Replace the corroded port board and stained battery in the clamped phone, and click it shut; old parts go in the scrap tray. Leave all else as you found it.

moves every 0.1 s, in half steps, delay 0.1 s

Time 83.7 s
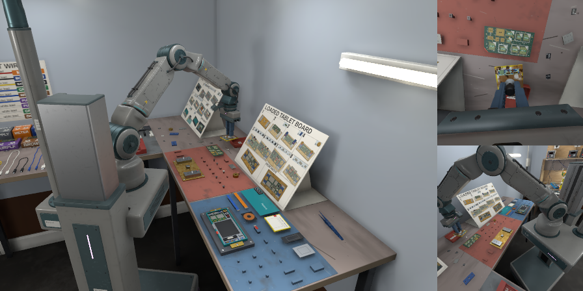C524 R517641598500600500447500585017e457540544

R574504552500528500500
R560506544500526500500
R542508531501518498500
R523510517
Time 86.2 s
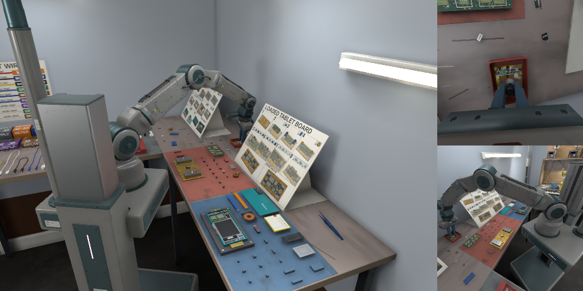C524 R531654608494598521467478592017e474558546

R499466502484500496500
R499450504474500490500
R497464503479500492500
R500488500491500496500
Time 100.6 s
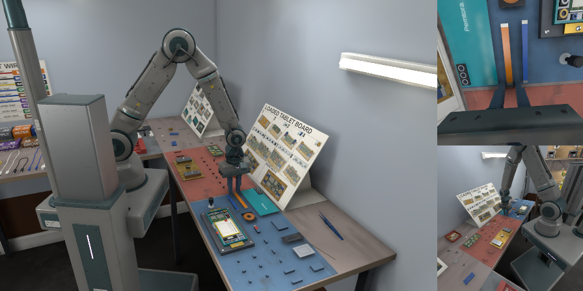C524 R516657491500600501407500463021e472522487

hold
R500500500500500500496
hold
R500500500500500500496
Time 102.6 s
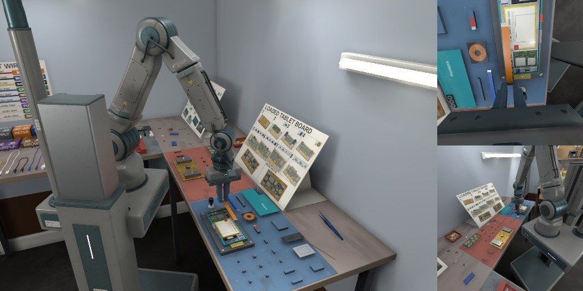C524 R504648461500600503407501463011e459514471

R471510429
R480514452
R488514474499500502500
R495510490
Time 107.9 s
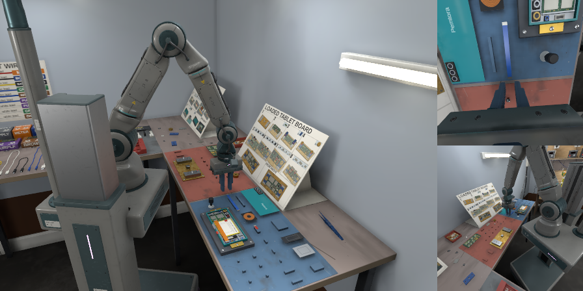C524 R508653489500600500407500464018e465517485

R503520493
R501514496
R501508498
hold
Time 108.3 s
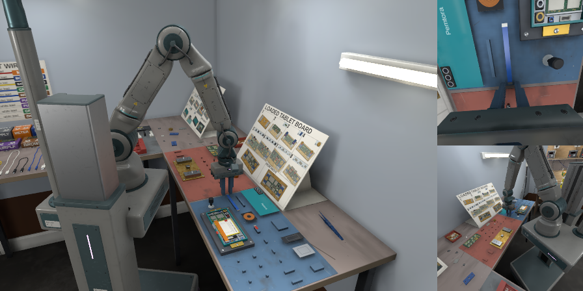C524 R509657488500600500407500464018e469520484

hold
R500500500501500498496
hold
R500500500500500500496
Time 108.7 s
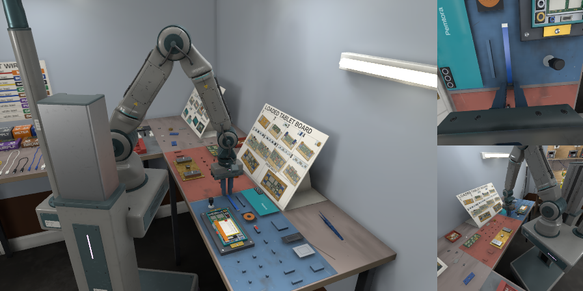C524 R509657488501600501407501464014e469520484

hold
R500500500500500500497
hold
hold
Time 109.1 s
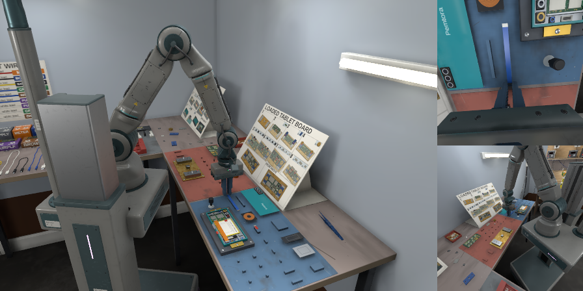C524 R509657488501600501407501464008e469520484

hold
R498476495
R496454481e459474495
R489452451502500501500
R484464423
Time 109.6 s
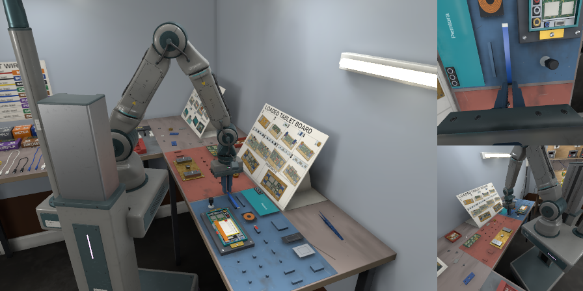C524 R509653486501600501407501464008e465517483

R482480406502500501500
R480492400502500501500
R482498401502500501500
R484502406502500501500
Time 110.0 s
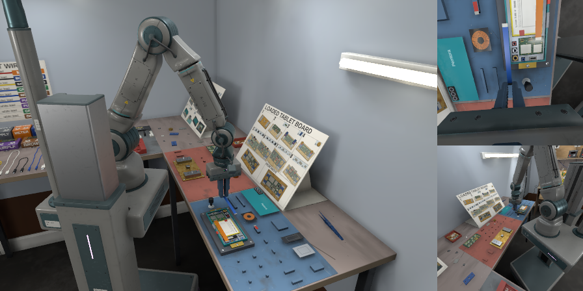C524 R505648468500600502407501464008e459514474

R485506422
R487510437502500501500
R492514460
R496514477
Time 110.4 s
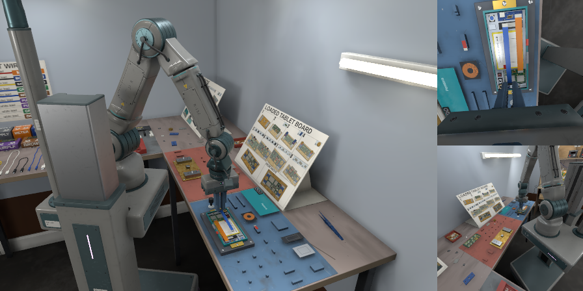C524 R502649451500600504407501464008e458515464

R499508491
hold
hold
hold
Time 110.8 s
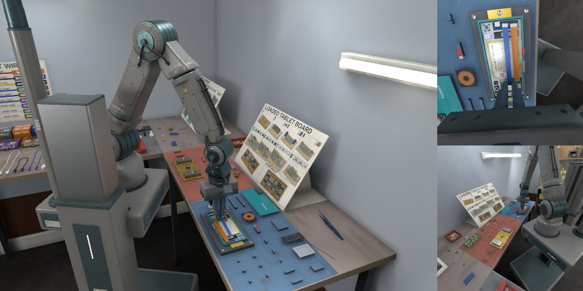C524 R502651448500600504407501464008e459516462

R498508499500498500500
R499516497500496500500
R499516497
R501508498
hold
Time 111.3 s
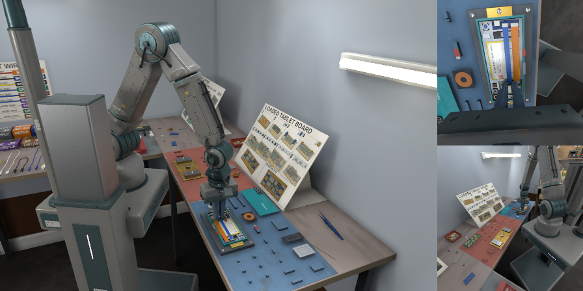C524 R502653447500600504408501462008e461518461

R500502500500500500506
hold
hold
hold
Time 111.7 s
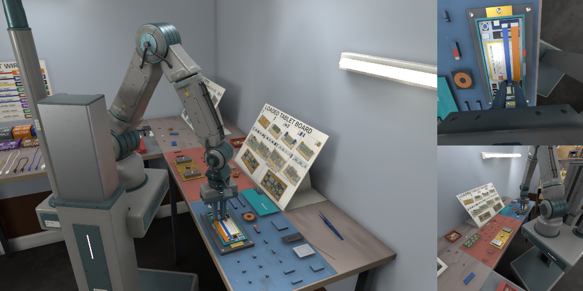C524 R502654447500600504408501462014e461518461

R505494487500500500496
R513488473497500501500
R519490456497502501497
R524498447496502499500
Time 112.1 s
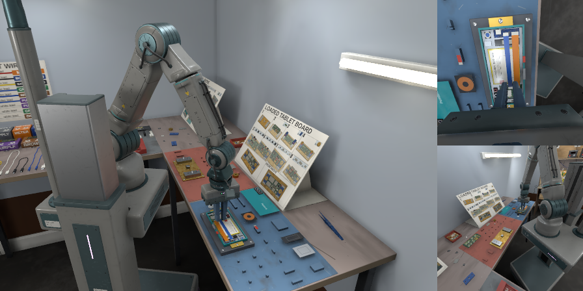C524 R504652443499600503408501462004e461518460

R521504450496502499497
R515506465
R506508483498500499500
R502508494498500499500
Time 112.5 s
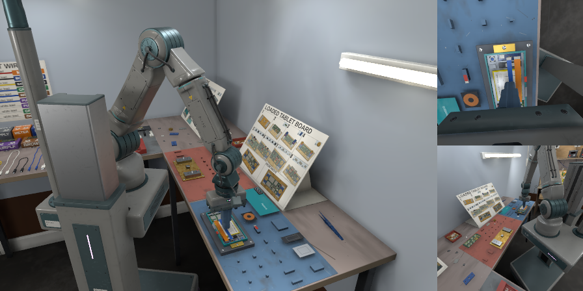C524 R508653434500600501407500463000e464521456

R500508500
R500508500
R500510500
R500512500
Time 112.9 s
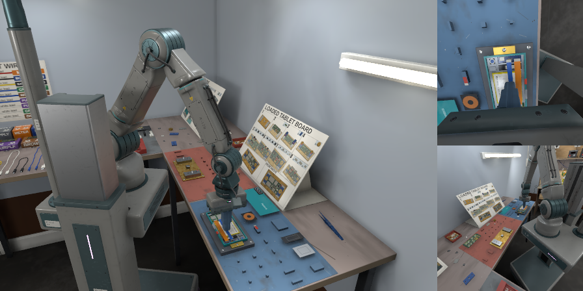C524 R508654434500600501407500463000e464521456

hold
R499512502
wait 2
R514492508
R532474517500500500515
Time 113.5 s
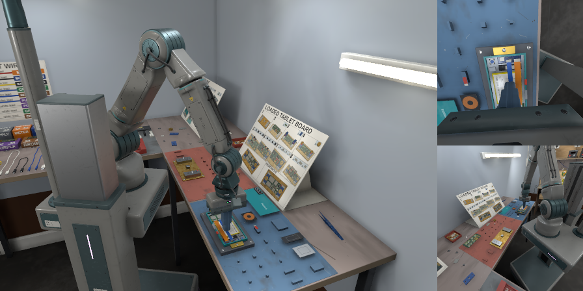C524 R508654434500600500407501463000e465521456

R563472532
R582484542
R583504540
R566514534
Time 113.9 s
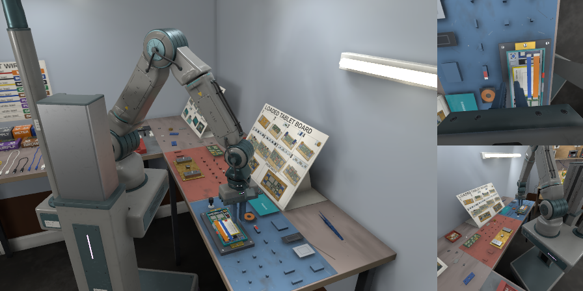C524 R522650441500600500407500463015e470523461

R541520522
R522520510
R507514503
hold
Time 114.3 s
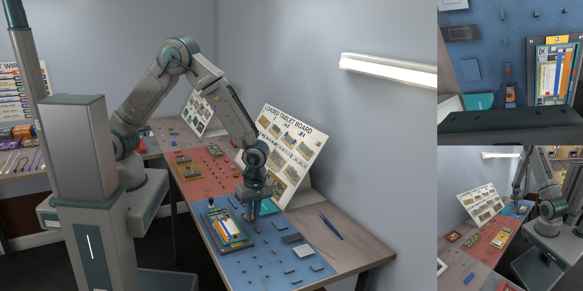C524 R529653445500600500407500463015e475527462

hold
hold
R501508496
R503516493
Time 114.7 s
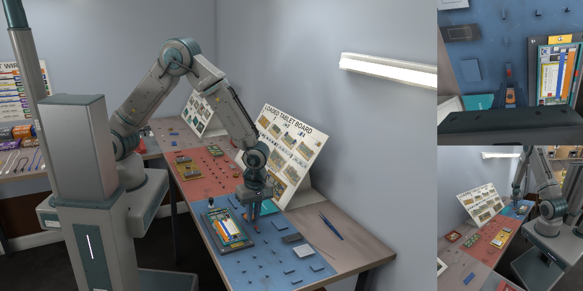C524 R529654445500600501407501463015e475527462

R503516493
R502510494
R501506498
R500506500
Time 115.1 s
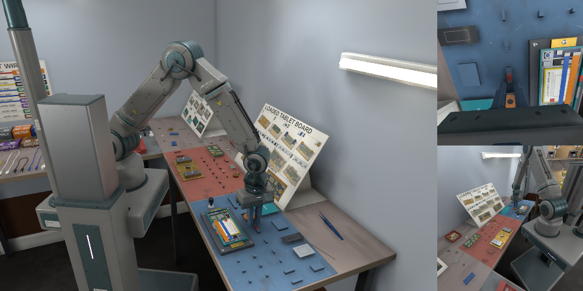C524 R530657444500600501407501463015e477529461

hold
hold
R500500500500500500496
hold
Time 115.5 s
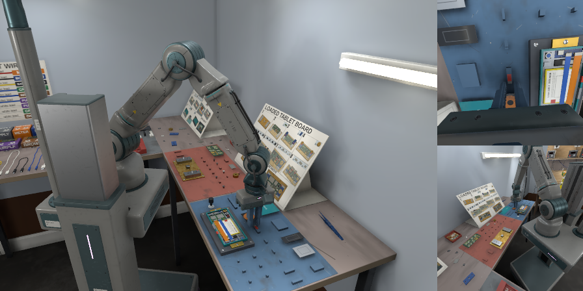C524 R530658444500600501407501463015e478530461

R500500500500500500497
hold
R500500500500500500497
hold
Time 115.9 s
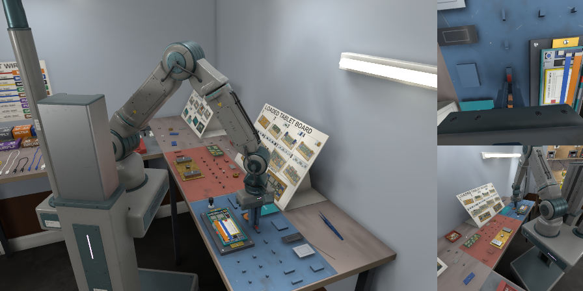C524 R530658444500600501407501463007e478530461

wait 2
R498494499
R497486501
R485470505504500501500
R469458509506500502500
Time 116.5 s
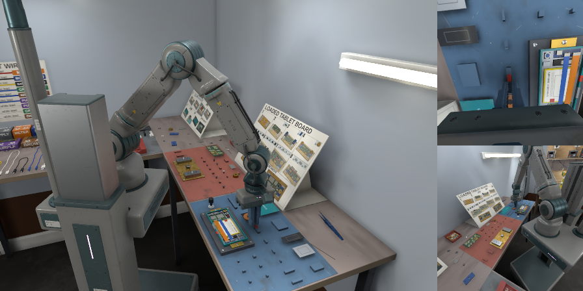C524 R530656444500600501407501463007e477529461

R439464515507500503500
R414480523509500504500
R412494522511500504500
R426500519511500504500
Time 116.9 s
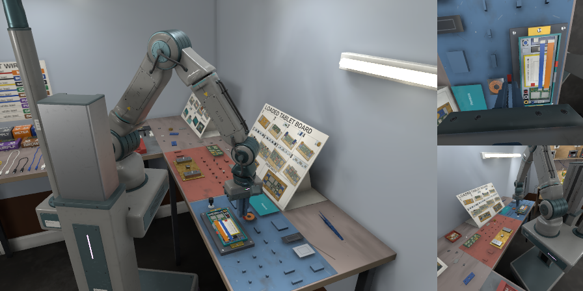C524 R518650447498600506407501463007e467521461

R448506512509500504500
R469508509509500504500
R485506505
hold
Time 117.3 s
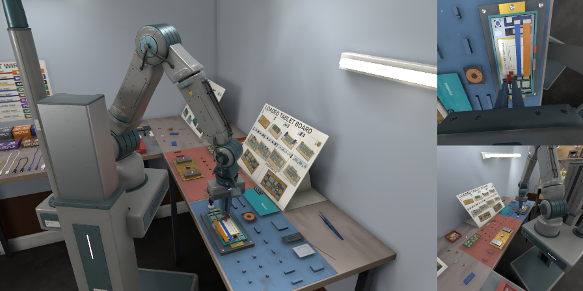C524 R506650450496599513407501463007e462519458

hold
hold
R501508498
R501514498500498500500
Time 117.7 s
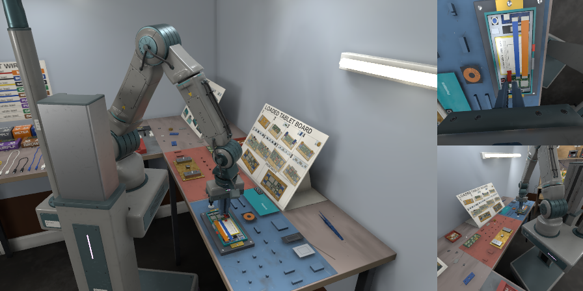C524 R505651450496599514407501463007e462519458

R499514497
R498508499
hold
R500500500500500500506
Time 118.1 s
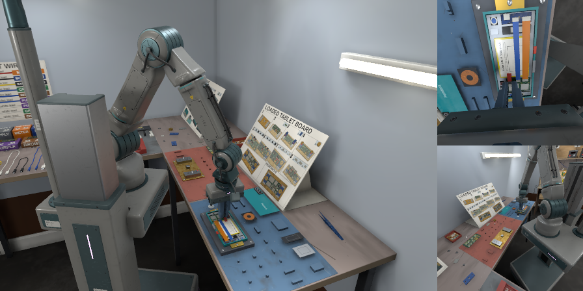C524 R505653450495599514407501462007e463520457

hold
hold
hold
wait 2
R503494493492500499497
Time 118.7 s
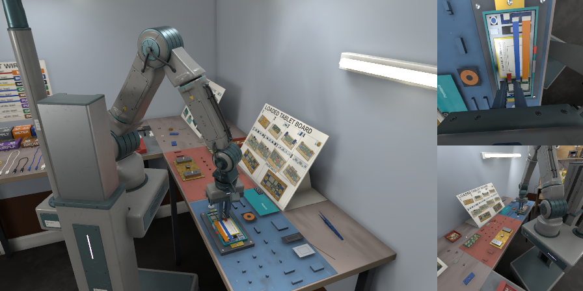C524 R505653450495599514407501462013e463520457

R506490485486502497497
R508494484483502494497
R506502483483500494500
R504508489489500496497
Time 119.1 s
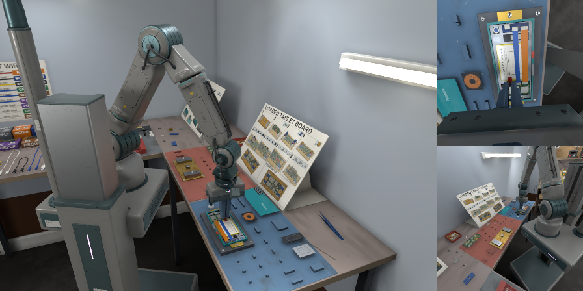C524 R507652446499600503407500463004e463519462

R502510494
R499510497
R500508500
R500510500
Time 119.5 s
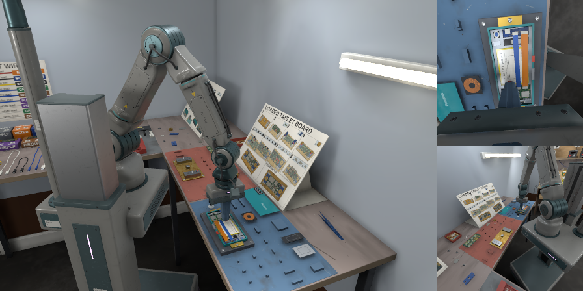C524 R507654446500600501407500463000e464519462

R500512500
hold
R500512500
hold
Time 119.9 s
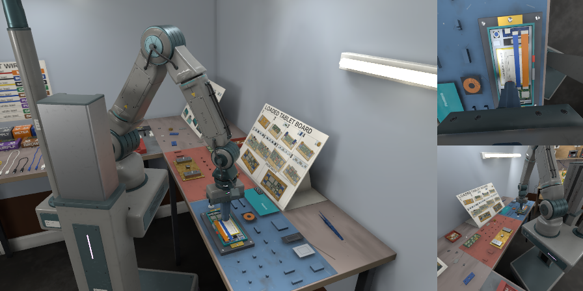C524 R507654446500600501407500463000e465519462

hold
R498488506
R492466514
R479454543
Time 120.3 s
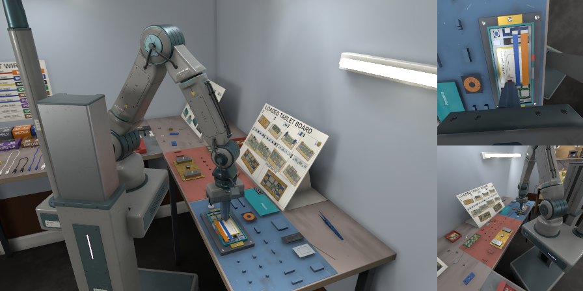C524 R506651447500600501407500463000e462518463

R467460571500500500536
R462474584
R462488584
R466496573
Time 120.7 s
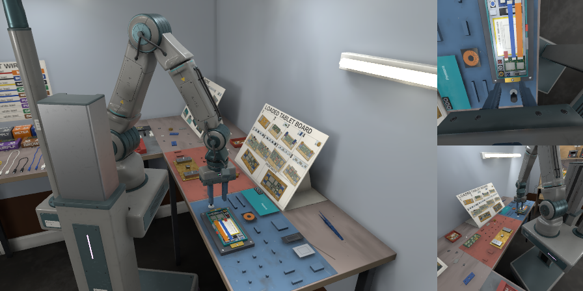C524 R500645461500600501407500463036e454512471

R474498558
R481500540
R486500527
R493500512
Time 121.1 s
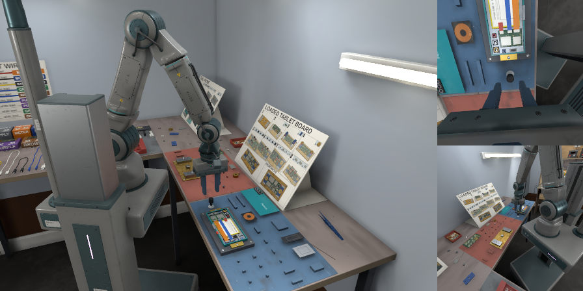C524 R494644473500600501407500463036e449510477

hold
hold
R505524491
R508546484
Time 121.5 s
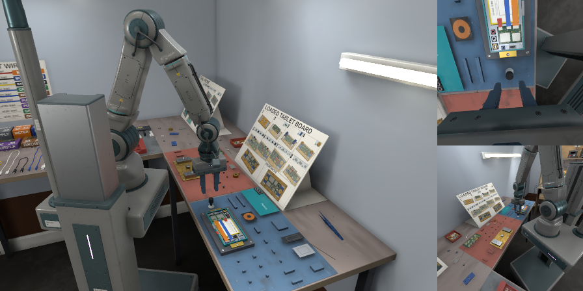C524 R494645473500600501407500463036e449510477

R506556485
R503550493
R498532499
hold
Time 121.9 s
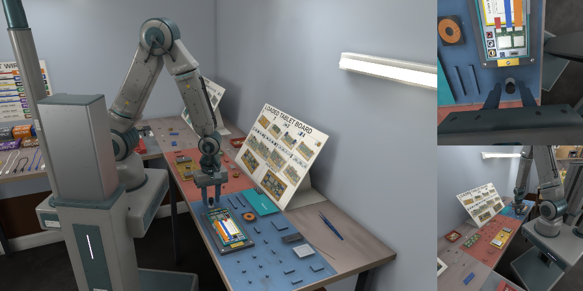C524 R495656471500600501407500463036e460515474

hold
R500498500498500499464
hold
hold
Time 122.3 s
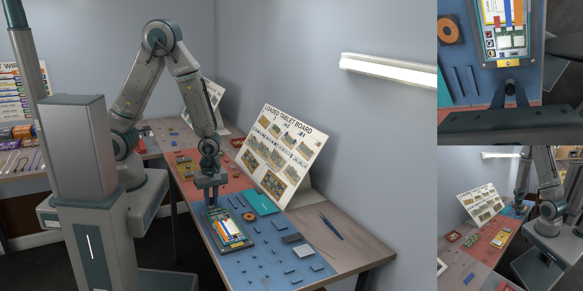C524 R495656471500600500407500463017e462516475

hold
hold
hold
R505474498
R518448492
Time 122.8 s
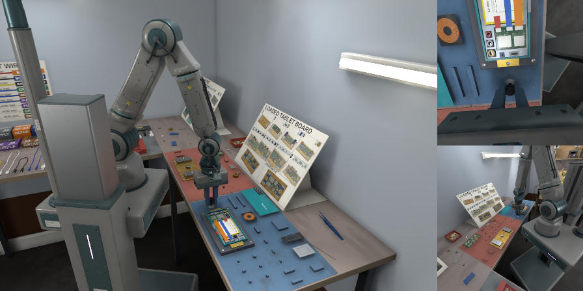C524 R495656471500600500407500463017e462516475

R546444479
R575458466
R593478458
R593494458
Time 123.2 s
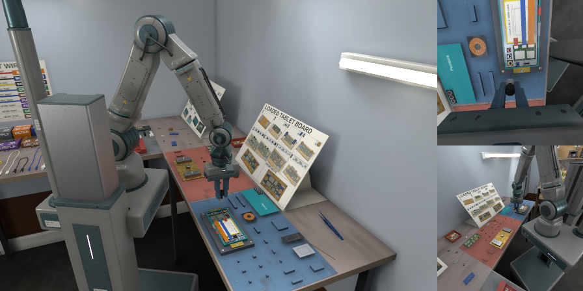C524 R507645466500600500407500463017e457513474

R580508464500500500500
R564516471
R539520483
R519520490
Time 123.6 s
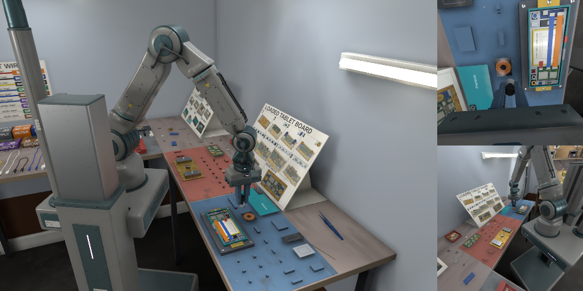C524 R522647459499600501407500463017e467519470

R506512496
hold
hold
R499500502
hold
